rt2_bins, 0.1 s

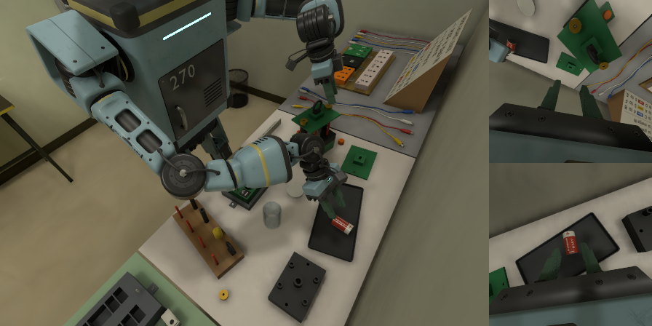R 579 -32 84, 56 -6 -83, -12 -99 0, 38. L 433 195 272, 34 11 -94, -31 95 -1, 37. Base. Camera 648 -451 731, -45 48 -75, 80 60 -10

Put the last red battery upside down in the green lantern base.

0 128 129 122 128 127 128 166 122 140 129 124 138 139 168 128 128 128
